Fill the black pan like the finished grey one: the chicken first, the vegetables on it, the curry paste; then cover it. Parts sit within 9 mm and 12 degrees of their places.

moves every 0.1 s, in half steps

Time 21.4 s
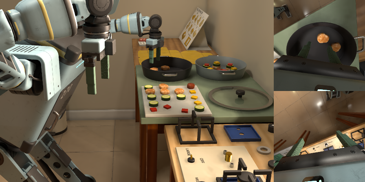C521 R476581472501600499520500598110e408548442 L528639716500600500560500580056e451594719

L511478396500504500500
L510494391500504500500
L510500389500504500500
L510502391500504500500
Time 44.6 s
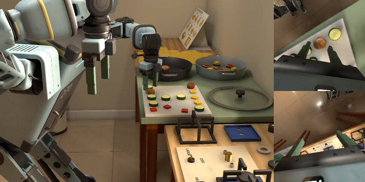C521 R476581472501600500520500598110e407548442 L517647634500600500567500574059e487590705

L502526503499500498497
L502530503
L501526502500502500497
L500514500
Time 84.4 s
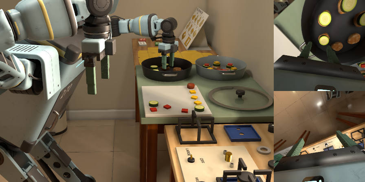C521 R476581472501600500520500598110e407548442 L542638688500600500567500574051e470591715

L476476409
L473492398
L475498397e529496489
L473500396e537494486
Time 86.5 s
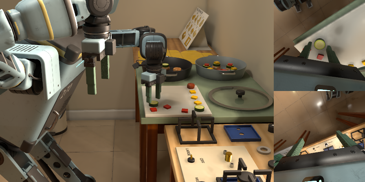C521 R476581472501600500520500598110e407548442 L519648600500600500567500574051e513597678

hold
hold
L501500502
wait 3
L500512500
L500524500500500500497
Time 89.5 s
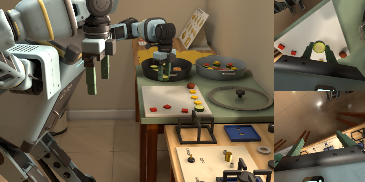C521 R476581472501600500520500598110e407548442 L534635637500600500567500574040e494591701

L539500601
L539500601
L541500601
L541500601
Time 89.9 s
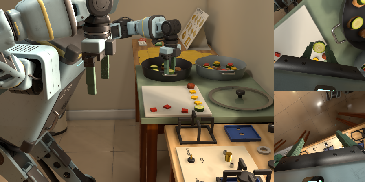C521 R476581472501600500520500598110e407548442 L543635659500600500567500574040e484592707

L539500601
L539500601
L540500599e492492506
L540500599
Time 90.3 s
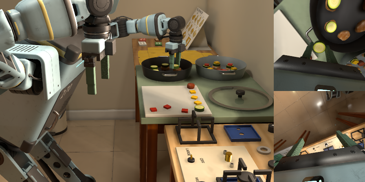C521 R476581472501600500520500598110e407548442 L552635681500600500567500574040e481591710

L540498599
L538502593
L535508586
L526516563
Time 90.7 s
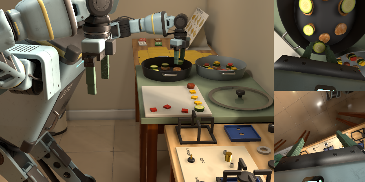C521 R476581472501600500520500598110e407548442 L559636701500600500567500574040e483591708

L517522540
L509516516
hold
L502498499
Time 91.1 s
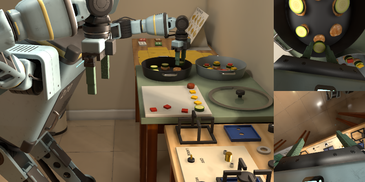C521 R476581472501600500520500598110e407548442 L561639704500600500567500574040e484592708

hold
L500502500
L498514501
L497528502
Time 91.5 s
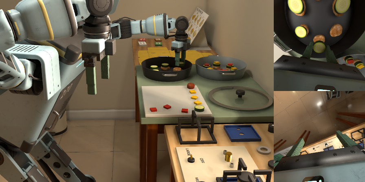C521 R476581472501600500520500598110e407548442 L561640704500600500567500574040e484592708

L497540502
L498544501
L498538501
L500526500
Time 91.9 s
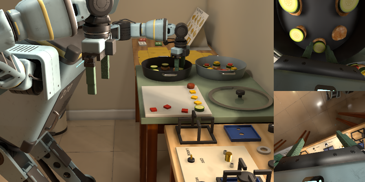C521 R476581472501600500520500598110e407548442 L560649705500600500567500574040e483594708

L500514500
L500506500498500501510
hold
hold
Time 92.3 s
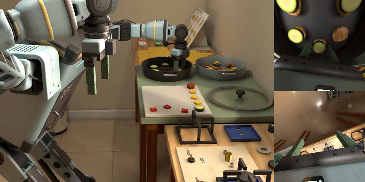C521 R476581472501600500520500598110e407548442 L560651705499600500567501574050e483595708

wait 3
L500480500
L500460497500500500504
L500442480
L502436459e509480496
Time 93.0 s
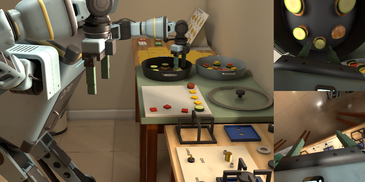C521 R476581472501600500520500598110e407548442 L560643703500600500567501574054e483593708

L504452430e514480492
L506474409e521490487
L505492398
L505498395
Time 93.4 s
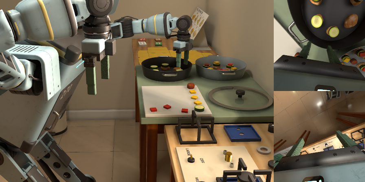C521 R476581472501600500520500598110e408548442 L561636685500600500567500574054e487591705

L506500396
L506500396
L505502395500500500500
L505500395
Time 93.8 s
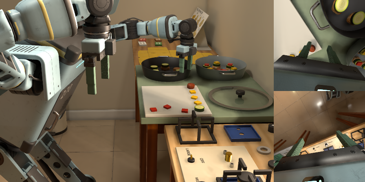C521 R476581472501600499520500598110e408548442 L562636662500600500567500574054e495592699

L506500396
L506500396e545496453
L506502396e542494452
L506500396
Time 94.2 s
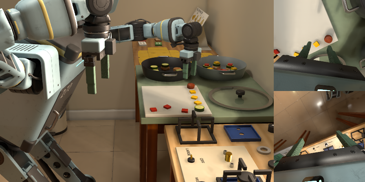C521 R476581472501600499520500598110e407548442 L563636642500600500567500574054e505591689

L503502396
L506500396
L505506398
L506508396e535500430
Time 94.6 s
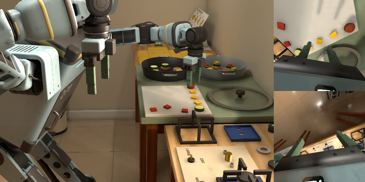C521 R476581472501600499520500598110e407548442 L564637617500600500567500574054e514592675

L506512396e535496422
L505518398500502497500
L504528408
L503536423500500500500
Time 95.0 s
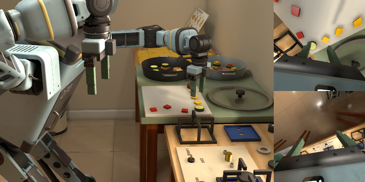C521 R476581472501600499520500598110e408548442 L565641595501600500568499573054e521593658

L502540449
L503536473
L501522492
hold
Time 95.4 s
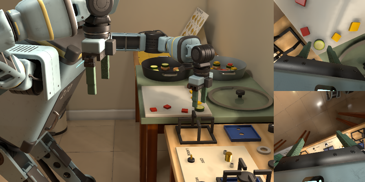C521 R476581472501600499520500598110e407548442 L566648588500600501567500574054e522597652

hold
hold
L502512499
L503524498500500500497
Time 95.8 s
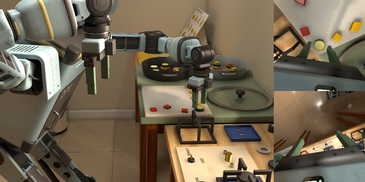C521 R476581472501600500520500598110e407548442 L566650588500600500568500574054e522597652

L503526498
L502518499500500500497
L500510500
L500504500499500498497
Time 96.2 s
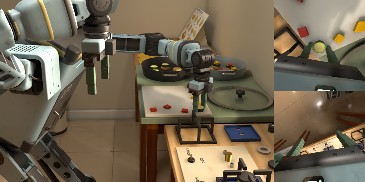C521 R476581472501600500520500598110e407548442 L566653588500600500568500574045e522599651

hold
L500500500498500501497
hold
L500500500500500500497
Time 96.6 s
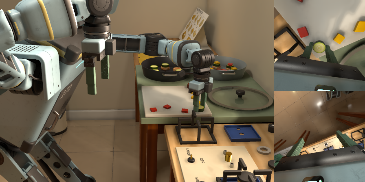C521 R476581472501600500520500598110e407548442 L566653588500600499568500574041e522600652

hold
hold
hold
L500480500
L500456503e503474500
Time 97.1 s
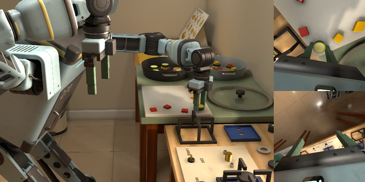C521 R476581472501600500520500598110e407548442 L566650588500600499568500574041e522599652

L499432513e501462509
L498424531e496460525
L497440564
L494462591
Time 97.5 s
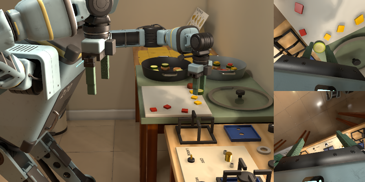C521 R476581472501600500520500598110e407548442 L566637595501600500568500574041e521591658

L495486605
L494496608
L493500609e463498579
L494498611e458496578
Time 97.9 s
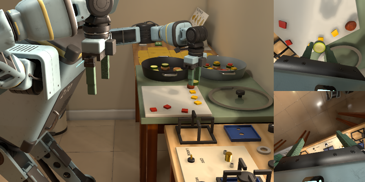C521 R476581472501600500520500598110e407548442 L565635621501600499568500574041e514591676

L494500608e456498572
L496502610
L494498608
L494498611
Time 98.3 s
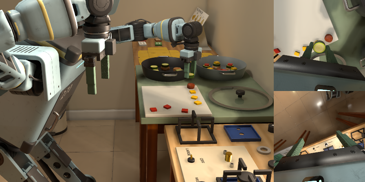C521 R476581472501600500520500598110e408549442 L564635645500600499568500574041e504592691

L493500609
L494500608e453496544
L494500608e458492538
L494500608
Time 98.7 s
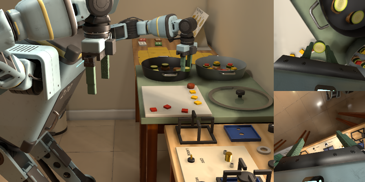C521 R476582472501600500520500598110e407548442 L562635668500600499568500574041e494591700

L493502609
L496498610
L494500608
L494500608
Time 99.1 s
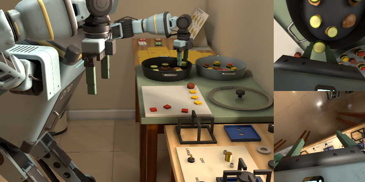C521 R476581472501600500520500598110e407548442 L561635692500600499568500574041e487591706

L493500609
L494500608
L495504602e495492504
L496508592
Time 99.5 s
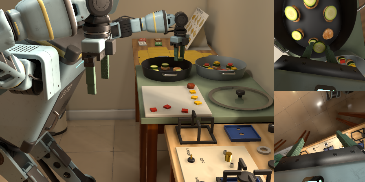C521 R476581472501600500520500598110e407548442 L560636715500600499567500574041e484591708

L498514568
L498522541
L500514520
hold
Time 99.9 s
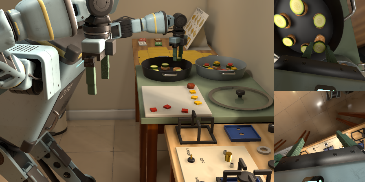C521 R476581472501600500520500598110e407548442 L560639723500600500568500574041e484591707

L500500500
hold
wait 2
L500514500
L501530502
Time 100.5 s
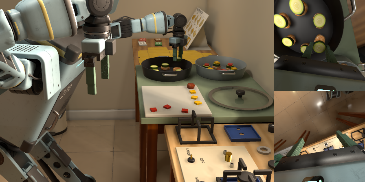C521 R476581472501600500520500598110e407548442 L560640723500600500568500574041e484592707

L501542502
L503544500
L502538499
L500526500
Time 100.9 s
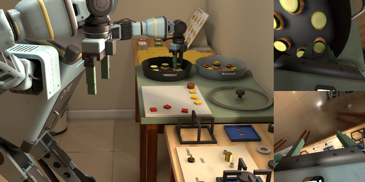C521 R476581472501600500520500598110e407548442 L560649723500600500567500574041e484594707

L500514500
L500506500501500502510
L500502500
hold
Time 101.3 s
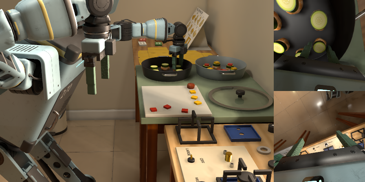C521 R476581472501600500520500598110e407548442 L560651723499600500568500574051e485595707

hold
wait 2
L500480500
L500460497499500498486
L501442482499498498500
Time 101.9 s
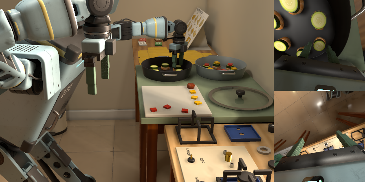C521 R476581472501600500520500598110e407548442 L560647723500600500568500574044e485594707

L502436462500496500500
L503450433501496502500
L506472409500494500500
L507490398500492500500e506492498
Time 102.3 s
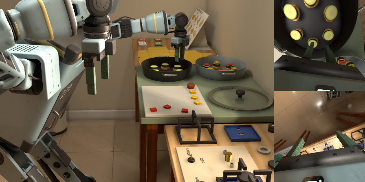C521 R476581472501600500520500598110e407548442 L561636710500600500565499576037e484592707

L507498398500492500500
L508500395498492501500
L508500395498492501500
L508500395500494500500
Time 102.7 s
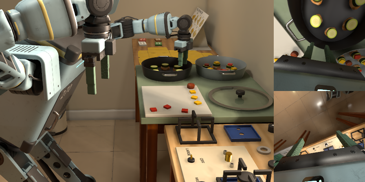C521 R476581472501600499520500598110e407548442 L562636687500600500560500580037e488591705

L508500395500494500500
L506500396498492501500
L506500396497492500500
L509502397499492498500e541494465
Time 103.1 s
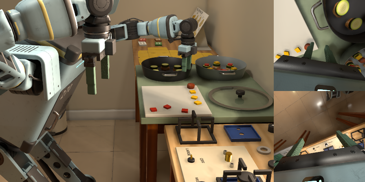C521 R476581472501600499520500598110e408548442 L564636665500600500556500583037e495592699

L509502397500492500500
L506502396500492500500
L506506396500494500500
L507514398500494500500
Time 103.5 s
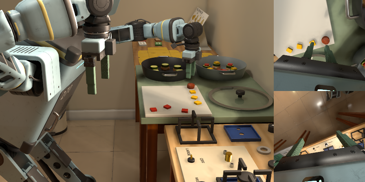C521 R476581472501600499520500598110e408549442 L565637642500600501551499586037e505592690

L509518400499492498500
L507528408
L505536422498496501500
L505540449e516508468
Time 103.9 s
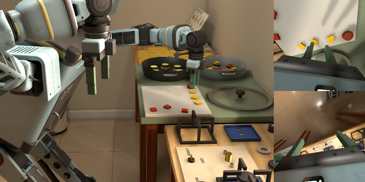C521 R476581472501600499520500598110e408549442 L567642622500600500547500588037e513595678

L503536473500498500500e507508482
L501522492
hold
L500500500
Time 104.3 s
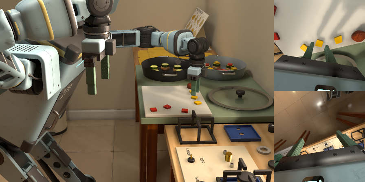C521 R476581472501600500520500598110e407548442 L567648619500600500546500589037e514596675

hold
hold
hold
L498512501500506500500
L498524501500510500497
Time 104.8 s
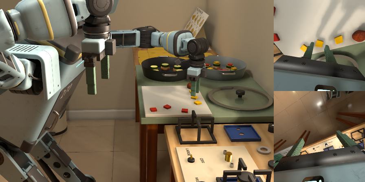C521 R476581472501600500520500598110e407548442 L567649619500600500549500587035e514597676

L498528501500508500500
L498522501500502500497
L500514500
L500504500500500500497
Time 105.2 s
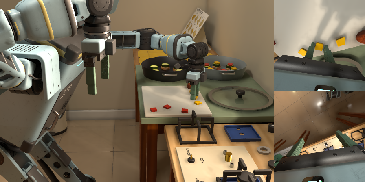C521 R476581472501600500520500598110e407548442 L567653619500600500550500586028e514599676

hold
L500498500500500500497
hold
L500500500
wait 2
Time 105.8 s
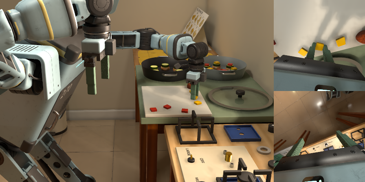C521 R476581472501600500520500598110e407548442 L566653619500600500550500586026e514599676

L500478500
L500454503
L496432515
L492424533500496500500
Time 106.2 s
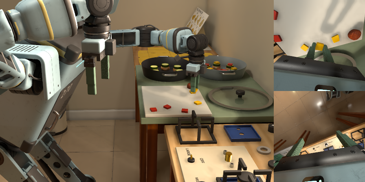C521 R476581472501600500520500598110e407548442 L566645620500600500550500586026e513596677

L487440567500490500500e473470547
L481466593500486500500
L479486607498484501500
L478496610498482501500
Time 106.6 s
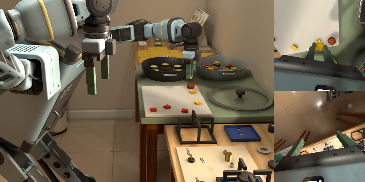C521 R476581472501600500520500598110e407548442 L563635638501600499542500591026e505592689

L477502611501482502500
L477502611501484502500
L478500610500484500500
L478500610500482500500
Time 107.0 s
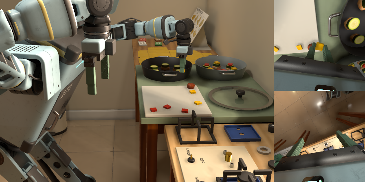C521 R476581472501600500520500598110e407548442 L557636665500600499528501596026e492592702

L478500610500482500500
L477500608500484500500
L477500608503484500500
L478500610503482500500
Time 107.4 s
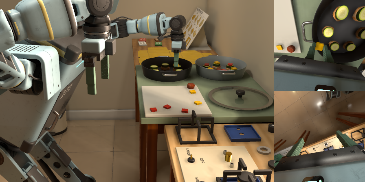C521 R476581472501600500520500598110e407548442 L553636689500600500516500599026e480592710

L478500610500482500500
L478500610500484500500
L477500608500484500500
L477502608500484500500
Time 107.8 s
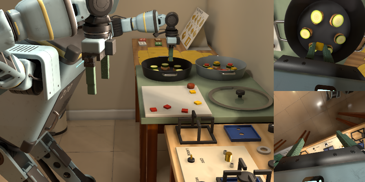C521 R476581472501600500520500598110e407548442 L548636713500600499503501600026e472591714

L479504604500486500500
L479508594500488500500
L485516571503492500500
L490520544
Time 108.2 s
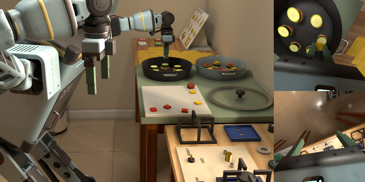C521 R476581472501600500520500598110e407548442 L544638730500600499496501600025e469591715

L497514520502500499497
L499506506500500500496
L502502499500500500509
L502500499500500500509
hold
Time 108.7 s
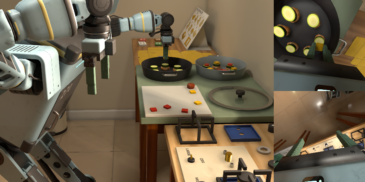C521 R476581472501600500520500598110e407548442 L544640733500600500496500600025e469591715

hold
hold
L497518500500502500500
L494534499500506500500
L494536499
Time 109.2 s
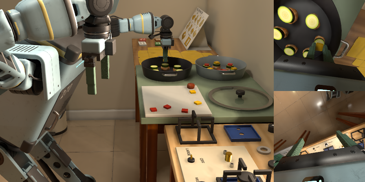C521 R476581472501600500520500598110e407548442 L543644732500600500498500600025e468592715

L497530500500502500500
L500518500
L500508500500502500510
hold
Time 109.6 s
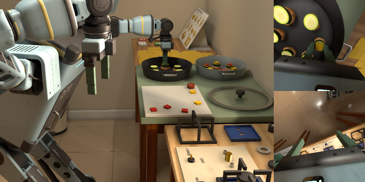C521 R476581472501600500520500598110e407548442 L543648732500600500499500600035e468592715

hold
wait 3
L500480500
L501460494
L502448466
